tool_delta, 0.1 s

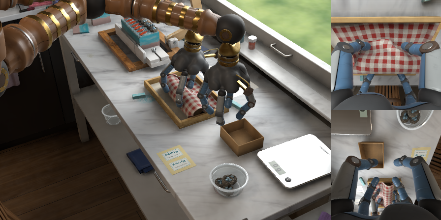R 152 832 1073, -1 100 0, -94 -1 33, 68, tips 0 -44 179, 44 0 179, 0 43 179, -44 0 179. L 37 920 1302, -14 99 -6, 94 11 -33, 121, tips 0 70 179, 70 0 179, 0 -70 179, -70 0 178. Base. Camera 965, -2 61 80, 100 4 0

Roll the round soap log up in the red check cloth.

R500500500500500500499t500500499i500500500m500500500r500500500 L510509486496504500500t500501500i501500500m500500500r500500500 B500500500
